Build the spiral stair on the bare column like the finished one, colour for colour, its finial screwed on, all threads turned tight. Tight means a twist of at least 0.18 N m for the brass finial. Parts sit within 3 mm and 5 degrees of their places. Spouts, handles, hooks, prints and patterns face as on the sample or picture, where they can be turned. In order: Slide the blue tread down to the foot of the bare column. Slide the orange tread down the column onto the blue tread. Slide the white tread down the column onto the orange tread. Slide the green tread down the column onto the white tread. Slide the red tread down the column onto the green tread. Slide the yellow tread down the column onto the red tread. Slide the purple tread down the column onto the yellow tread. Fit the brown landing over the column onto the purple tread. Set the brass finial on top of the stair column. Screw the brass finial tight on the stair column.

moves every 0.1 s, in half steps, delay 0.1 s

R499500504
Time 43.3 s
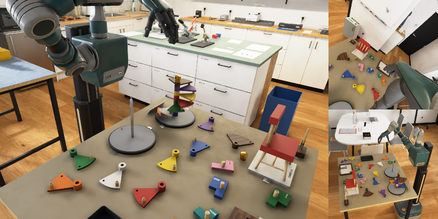C529 R499537445500600501581501441096t515488623i521606624m504606625r487607622l472604602e415520416

Rm500498500
Ri498500500m500481499r500489501l500498501
Ri496500500m500456485r500458494l502476507
Ri495500500m502446462r502437467l506446496
Rm502461457r503451448l507440468
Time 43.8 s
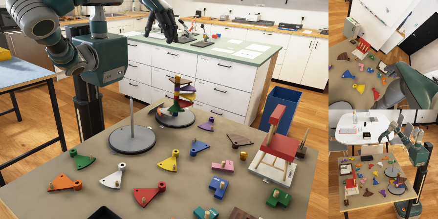C529 R499537445500600501581501441085t515488623i518605624m504571616r487575619l473588608e415520416

Ri498500500m502484470l505463455
Rl501490466
Rm500499494
Rm500500496r500500498l500502495
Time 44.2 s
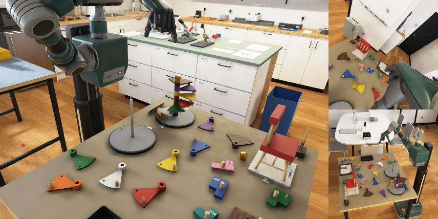C529 R499537445500600501581501441072t515488623i515605624m506544578r490539571l478538564e415520416

Rm500500497r500501496l501501497 B497503500
B490512500
Rr500500498l500500499 B481525500
Rr500500499 B471537500
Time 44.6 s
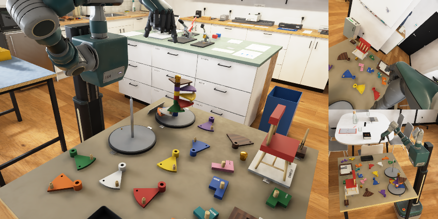C529 R499538447500600501581501441072t515488623i515606624m506544574r490540567l479539560e415520422

B465545500
B461548500
B462547500
B466543500
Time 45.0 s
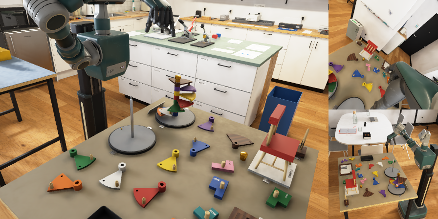C529 R498537473500600500581501441072t515488623i515606624m506544574r490540566l479539560e414520446

B473535500
B481525500
R501500498 B490512500
hold
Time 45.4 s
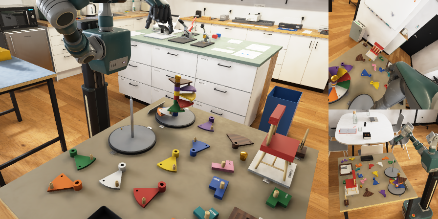C529 R497537490500600500581501441072t515488623i515606624m506544574r490540566l479539560e413520461

hold
hold
hold
hold
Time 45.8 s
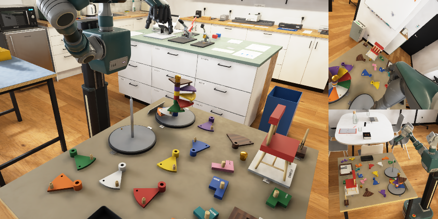C529 R497537488500600501581501441072t515488623i515606624m506544574r490540566l479539560e413520460

hold
hold
hold
hold
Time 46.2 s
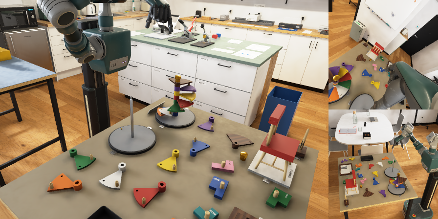C529 R497537489500600501581501441072t515488623i515606624m506544574r490540566l479539560e413520460

hold
R504512498501506498500t500504501i500497501
R511528491502512497500t500509502i500491502
R523556475505522496500t500511501i500489501
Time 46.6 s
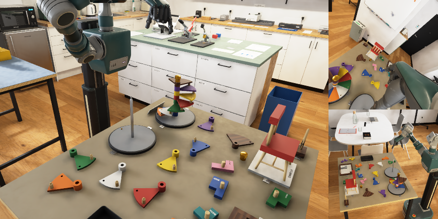C529 R498539488500600501579501439068t515490624i515604624m506544574r490540566l479539560e413521460

R532578461506532495500t500513500i500488500
R538596453507540493500t500510500i500489500
R540604450507544490500t500511500i500489500e515532482
R540606450506544487500t500505500i500494500
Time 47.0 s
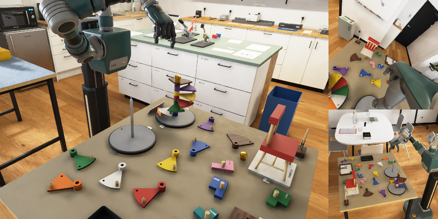C529 R505555480505600506563501422045t515505625i515587625m506544574r490540566l479539560e417527456

R539606452506544487500t500504500i500496500
R539606452504546488500t500501500i500497500
R542606451504546488500t500510499i500488499m500500498r500500498l500500498
R542604451502544487500t500499500i500499500m500499500r500500499l501500500
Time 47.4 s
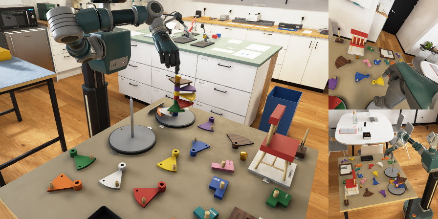C529 R514578469516599506535501406037t515510625i515581625m506544574r490540566l479539560e423535453

R542606451502544487500t500499500i500504500m500500501e548538495
R541606453499544487500t500497500m500500501r500500501l500500501
R541604453499546487500
R541606453498546486500
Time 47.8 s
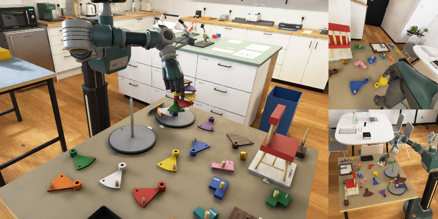C529 R523600458525597501504500400036t515511624i515582625m506544575r490540566l479539560e435544452

R541606453498544486500
R538608456498544486500
R533608460495544487500
R526606470494544488500
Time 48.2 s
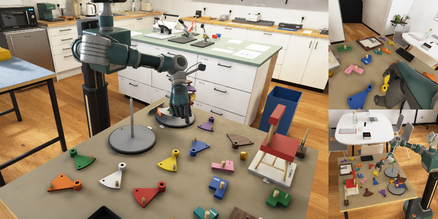C529 R532622448533594491472501404036t515512624i515582625m506544574r490540566l479539560e448557454

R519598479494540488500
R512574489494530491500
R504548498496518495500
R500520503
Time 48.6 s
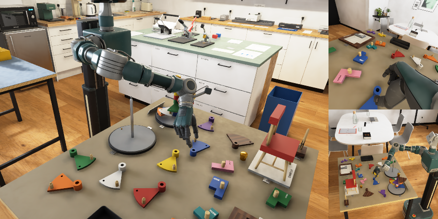C529 R536640443535591479449500414036t515512624i515582625m506544574r490540566l479539560e457568459

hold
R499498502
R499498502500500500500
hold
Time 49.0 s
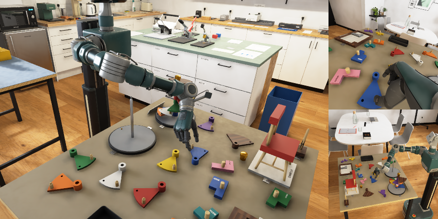C529 R536642443535591478447500415036t515512624i515582625m506544574r490540566l479539560e457569459

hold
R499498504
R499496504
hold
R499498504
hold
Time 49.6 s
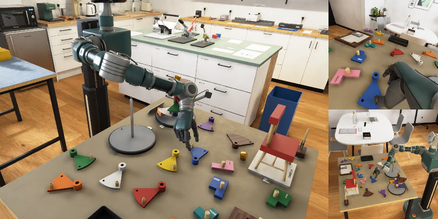C529 R536642443536591478447500415036t515512624i515582625m506544574r490540566l479539560e457569459

hold
R500498490500496500500
R500498476500488500500
R501498454500478500500
R502498442500470500500
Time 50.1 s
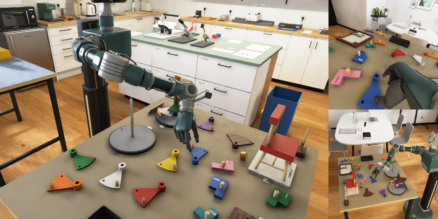C529 R536642440537591480452500412036t515512624i515582625m506544574r490540566l479539560e454568457

R501498447498474499500
R500498466498482499500
R502498487500490500500
hold
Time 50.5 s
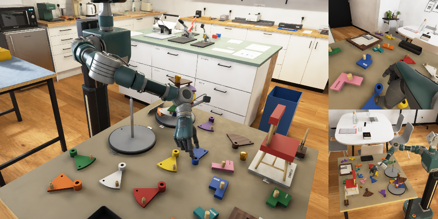C529 R536642430540591486467500406036t515512624i515582625m506544574r490540566l479539560e449568454

R500498503
hold
R498500503t500504500i500497500
R500514503t500506500i500495500
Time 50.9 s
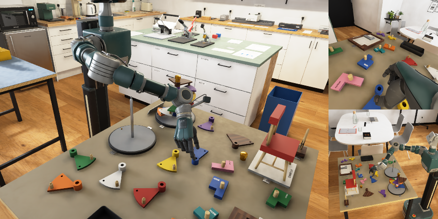C529 R537642430540591487468500405035t515512624i515581625m506544574r490540566l479539560e448568454

R500530503501500498500i500495500
R500540503t500504500i500495500
R499538502t500504500i500496500
R499524502498500499500i500495500
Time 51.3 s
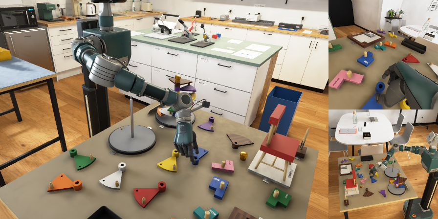C529 R537649430540591488468501405026t515518624i515575625m506544574r490540566l479539560e450572454

R499508502t500504500i500496500
Rt499504500i499496500
Rt499504500i499496500
Rt500504500i500495500
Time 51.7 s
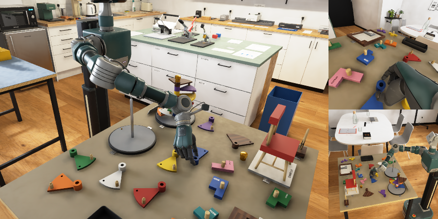C529 R537650430541590487468501405019t515523624i515570625m506543574r490540566l479539560e450573454

Rt500504500i500495500
Rt500504500i500495500
Rt500504500i500495500
Rt500499500i500497500
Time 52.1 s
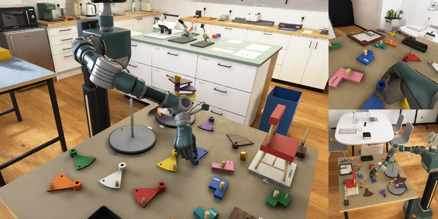C529 R537650430541590487468501405013t515526625i515565626m506543574r490540566l479539560e450573454

Rt501514496i502486496m500500499r500500499l500500499
Rt503528490i505473489m500500497r500500497l501500497
Rt505539483i507465482
Rt504537483i503465481m500500497r500500497l501500497
Rt505535484i500464480m500500497r500500497
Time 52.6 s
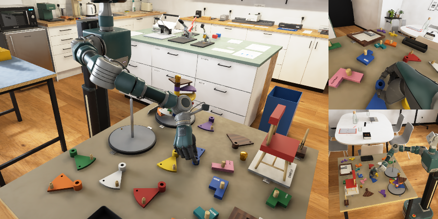C529 R537650430541590487468501405009t513530624i519564626m506543572r490540563l479539557e450573454

Rt509535484i505464481m500500497r500500497l500500498
Rm500500497r500500497l500500498
hold
Rt507536483m500500497r500501497l500501498
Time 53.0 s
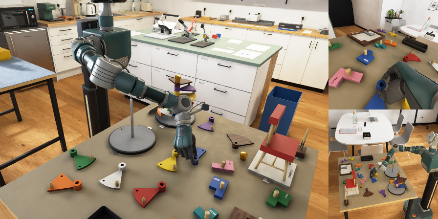C529 R537650430541590487468501405009t515529624i515563625m506544568r491540560l479539554e450573454

hold
Ri507465482m500500497l500501498
Rr499501499
R499494504
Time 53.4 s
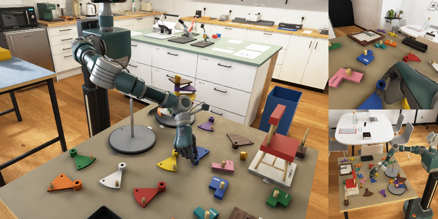C529 R537650430541590487468501405009t517529624i515564625m506544564r491541557l479541552e450573454

R498478503t503536484m500501499r499501499l500501499
R495454504500496500500
R478424511500482500500e455448478
R457404523500466500500m500501499r500502499e421434466
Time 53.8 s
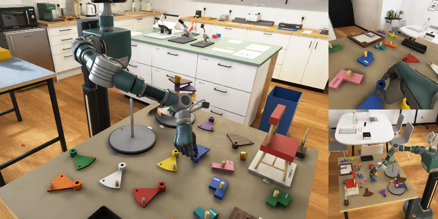C529 R536644430541590488470501405010t517529624i515564625m506545563r490542556l478542551e446567452

R434396534500452500500e386432461
R421400542500444500500
R414404545500442500500
R414406545500442500500
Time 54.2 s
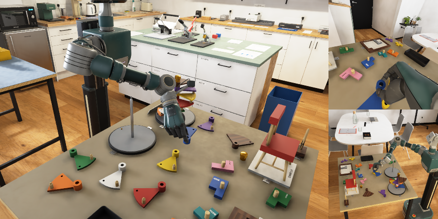C529 R523624437543590502503500400010t517529624i515564625m506545562r490543556l478542551e419555445

R416406546500442500500
R415406548500442500500
R415404548500440500500
R415408548500440500500
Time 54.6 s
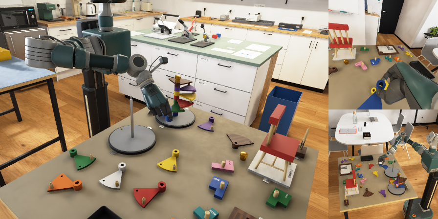C529 R505605446539590518543500410010t517529624i515563625m506545562r490543556l478542551e390554446

R407424552502438501500
R399446556502438501500
R396476557500440500500t502536483i507464481
R403500554500446500500
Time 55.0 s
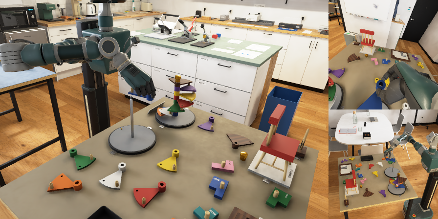C529 R485591457528590532576499435010t517529624i515563625m506545562r490543556l478542551e368564452

R427510544500460500500
R455508529502474501500
R480504515
hold
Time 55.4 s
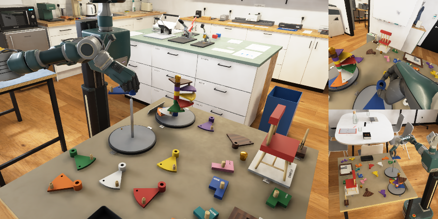C529 R471593465520590538590499456010t513529624i516564625m506545562r490543556l478542551e359571457

R498498503500498500500
Rt507536484
hold
R500500503500502500500
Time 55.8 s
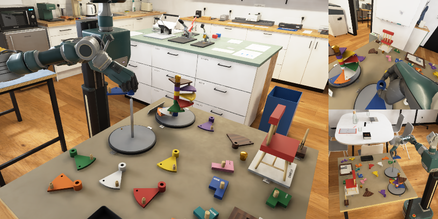C529 R470593465519590539591499458010t512529624i516564625m506545562r490543556l478542551e359571457

R499502504502510501500
R498504506502518501500t508536484
R497510508502522501500
R498516506502522501500
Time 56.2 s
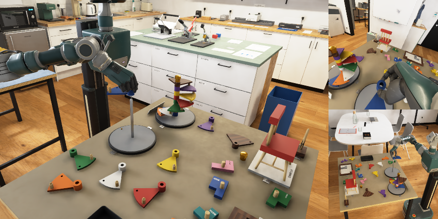C529 R470593465522590538587500450010t513529624i516563625m506545562r490543556l478542551e358572457

R499528504500516500500
R499538504
R499552504
R500566503
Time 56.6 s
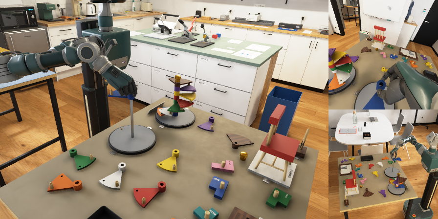C529 R470600465525590536582500442010t514529624i516564625m506545562r490543556l478542551e356574459

R500584503e488518511
R499594504
R498598503t508536483
R498600503
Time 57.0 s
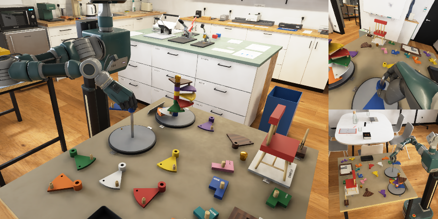C529 R471618465525590536582500442010t514529624i516564625m506545562r490543556l478542551e355576460

R499600502
R499598504
R499580504
R499556504
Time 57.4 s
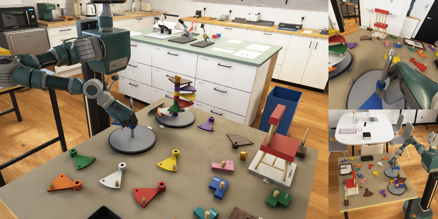C529 R471638465525590536582500442010t517529624i516564625m506545562r490543556l478542551e358575457

R499528504
R499510504
Rt504536484
hold
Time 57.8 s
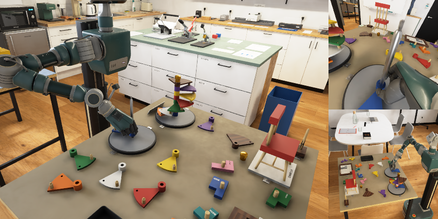C529 R471643465526590536582500442010t517529624i516564625m506545562r490543556l478542551e359575457

hold
R499500504502494501500
R500500503502486501500
R502502501500482500500
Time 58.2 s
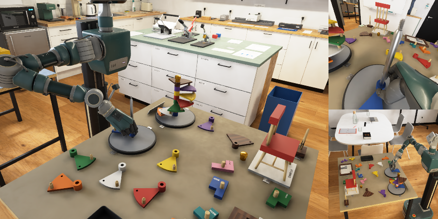C529 R471644465525589537583500444010t516529624i516564625m506545562r490543556l478542551e360575456

R503502502499480502500
R502506504499486502500
R500510503500492500500
R499512504
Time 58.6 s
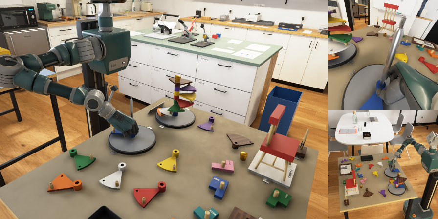C529 R471645465520590539589500454010t516529624i516564625m506545562r490543556l478542551e361574455

R499508504
R499504504
hold
hold
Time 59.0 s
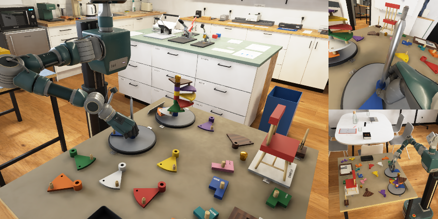C529 R471646465520590540589500455010t516529624i516564625m506545562r490543556l478542551e362574455

Rt502519494i503480493
R500500503t500501500i500499500
R500498503t500499500i500501500
R499496504t500499500i500501500
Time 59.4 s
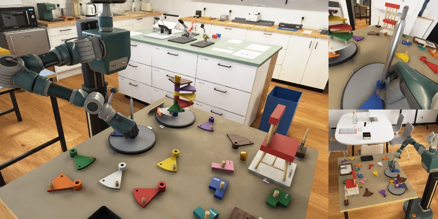C529 R471646465520590540589500455013t516527624i516565626m506545562r490543556l478542551e362574455

R499488502t500499500i500501500
R496474495t500498500i500502500
R487448476t500493500i500508500m500499504r500498504l500499503
R475430456500504500500t499488500i499513500m500498507r500499503
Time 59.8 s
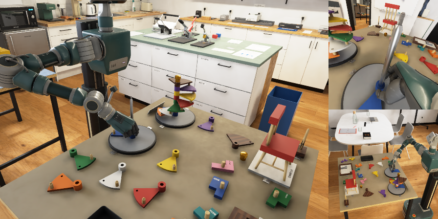C529 R470643464520590540589500455016t516525624i516568626m506545562r490543556l478542551e359575457

R465432439500518500500t499487500i499513500m500498507r500498507l501498506
R460448435500536500500t499492500m500500507r500499504l501499503
R461472441499550502500m500500505r500500504l500500503
R465490449499558502500r500500502l500500502
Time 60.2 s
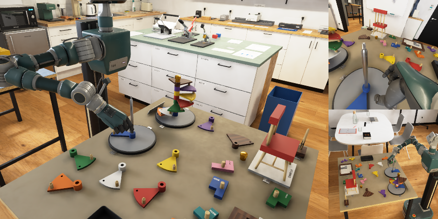C529 R463631451526590536580500440035t515512624i515582626m506543572r490541562l478540557e349578465

R469498454500562500500r500500502l501499502
R471498455498564499500m500500501r500500502l501500501
R471498455500564500500r500500501l501500501
R471500455500564500500r500499501l500500501
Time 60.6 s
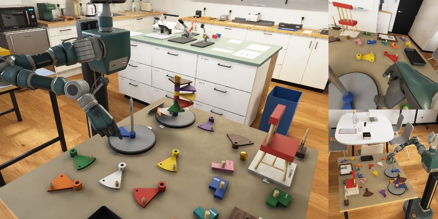C529 R457630440539590521547500412036t515512624i515582626m506543574r490541565l479539559e345579469

R472500456500562500500
R472498456499562502500
R472498456499564502500
R473498454500564500500
